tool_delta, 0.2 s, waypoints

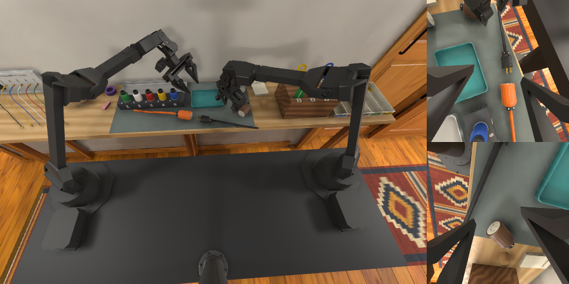R 76 585 520, 10 99 6, -56 0 83, 61. L -89 504 561, 50 83 -24, -48 3 -88, 63. Camera 1490, 0 86 50, 100 0 0

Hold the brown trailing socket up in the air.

R482491501498485485500 L500500500500500500499
